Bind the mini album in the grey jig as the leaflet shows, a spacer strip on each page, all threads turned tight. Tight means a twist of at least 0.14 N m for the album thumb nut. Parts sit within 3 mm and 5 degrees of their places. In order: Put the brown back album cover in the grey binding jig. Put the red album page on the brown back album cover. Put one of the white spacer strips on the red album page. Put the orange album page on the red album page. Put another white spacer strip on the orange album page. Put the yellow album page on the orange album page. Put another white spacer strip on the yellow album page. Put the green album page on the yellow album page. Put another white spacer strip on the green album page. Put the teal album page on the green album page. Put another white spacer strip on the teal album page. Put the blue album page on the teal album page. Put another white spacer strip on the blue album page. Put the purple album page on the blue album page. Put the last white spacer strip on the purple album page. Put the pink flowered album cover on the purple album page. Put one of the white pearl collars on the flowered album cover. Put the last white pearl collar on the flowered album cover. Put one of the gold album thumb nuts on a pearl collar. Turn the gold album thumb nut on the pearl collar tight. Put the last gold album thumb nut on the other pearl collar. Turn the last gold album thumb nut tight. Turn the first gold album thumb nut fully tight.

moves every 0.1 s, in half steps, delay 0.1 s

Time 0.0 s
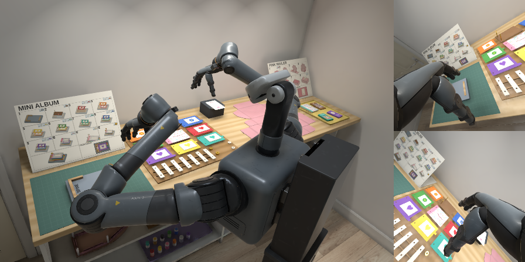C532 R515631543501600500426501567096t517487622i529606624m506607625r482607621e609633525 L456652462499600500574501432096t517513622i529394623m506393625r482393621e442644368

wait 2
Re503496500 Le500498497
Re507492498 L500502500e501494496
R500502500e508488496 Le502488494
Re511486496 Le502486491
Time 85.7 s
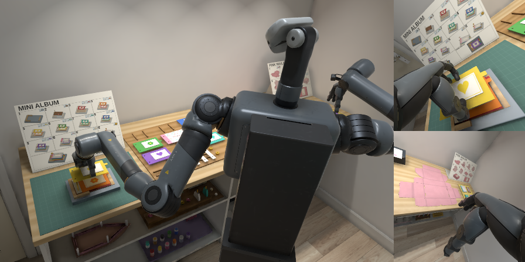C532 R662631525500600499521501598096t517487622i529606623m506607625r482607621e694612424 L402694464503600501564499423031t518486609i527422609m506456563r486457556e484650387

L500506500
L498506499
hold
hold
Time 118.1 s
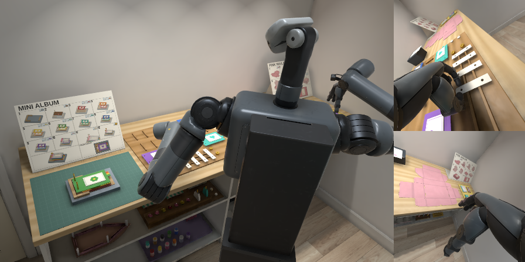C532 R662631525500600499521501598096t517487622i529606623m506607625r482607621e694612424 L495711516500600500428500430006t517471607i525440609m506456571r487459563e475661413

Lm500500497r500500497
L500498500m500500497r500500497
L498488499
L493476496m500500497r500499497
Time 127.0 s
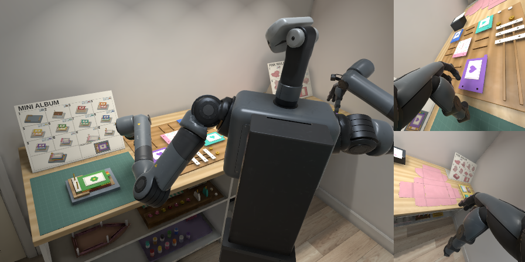C532 R662631525500600499521501598096t517487622i529606623m506607625r482607621e694612424 L454697510501600499481499402037t517491614i527417616m506457575r487460566e476657403

L588508559502472501500e545548537
L587508561502472501500e550550545
L585510560500472500500e550546552
L584510562500472500500e552542556
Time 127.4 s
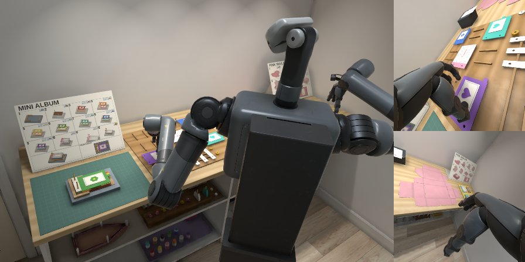C532 R662631525500600499521501598096t517487622i529606623m506607625r482607621e694612424 L471699522501600500499500400037t517491614i527417616m506457575r487460566e483665410

L586510563500472500500e552538561
L587508561499474502500e530524558
L585508560499474502500e523518561
L584508562502472501500e517514567
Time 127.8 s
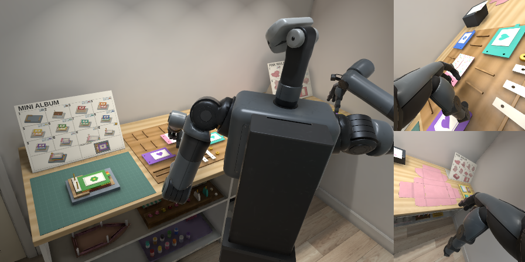C532 R662631525500600499521501598096t517487622i529606623m506607625r482607621e694612424 L493700538501600499522499402037t517491614i527417616m506457575r487460566e494673427

L588510562502472501500e523514573
L587508561500474500500e521508579
L587508561500474500500e528504584
L588508562500472500500e529498589
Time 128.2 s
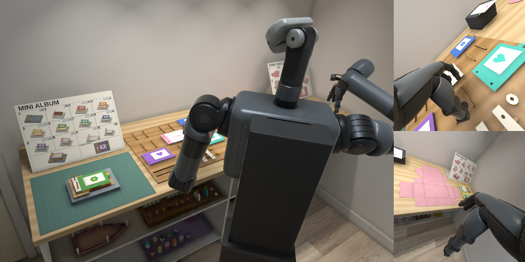C532 R662631525500600499521501598096t517487622i529606623m506607625r482607621e694612424 L510702550500600500539500408037t517491614i527417616m506457575r487460566e497675439

L587508561500472500500e538492587
L577506555500472500500e534486582
L567506544501474498500e523482576
L546504531500474500500e517482560
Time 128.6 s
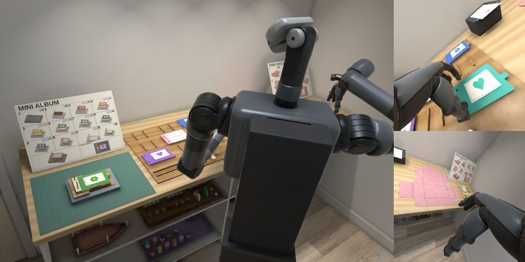C532 R662631526500600499521501598096t517487622i529606623m506607625r482607621e694612424 L528703562500600500557500418037t517491614i527417616m506457575r487460566e504674459

L531502522500474500500e524486545
L516502512501484498500
L505500503
hold
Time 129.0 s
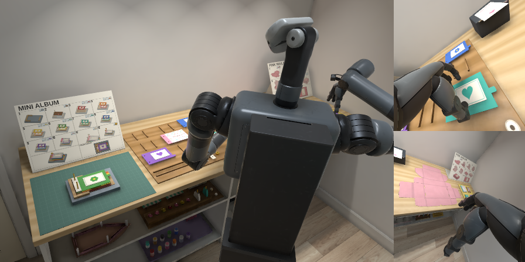C532 R662631526500600499521501598096t517487622i529606623m506607625r482607621e694612424 L534704567500600500569500427037t517491614i527417616m506457575r487460566e508671468

hold
hold
hold
L502508497500502500500
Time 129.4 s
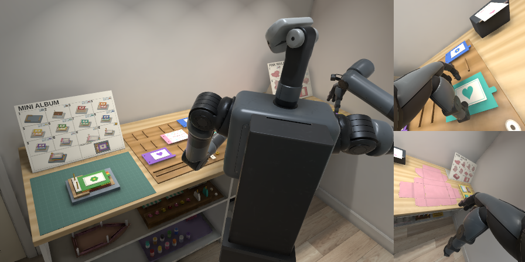C532 R662631525500600499521501598096t517487622i529606623m506607625r482607621e694612424 L533703567500600500569500427037t517491614i527417616m506457575r487460566e508671468

L503516492500506500500
L503524492
L501528494500504500500
L502524497
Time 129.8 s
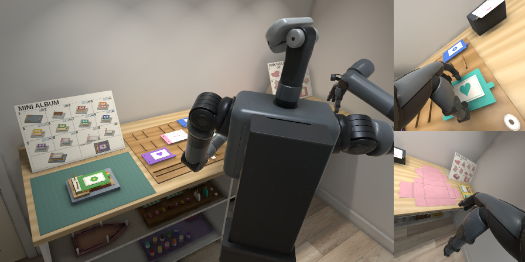C532 R662631525500600499521501598096t517487622i529606623m506607625r482607621e694612424 L534707565500600500566500425037t517491614i527417616m506457575r487460566e508672467

L502520497
Lt500495494i500505494
hold
Lt500495495i500506495
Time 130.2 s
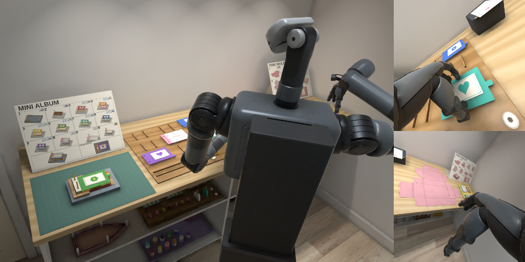C532 R662631525500600500521500598096t517487622i529606623m506607625r482607621e694612424 L534709565500600502566501425034t517488611i527419612m506457575r487460566e508672466

Lt500495498i500501500
L498506499t500498500i500502500m500500499
Lt500497501i499505500m500500498r500500498
Lm500500497r500500497
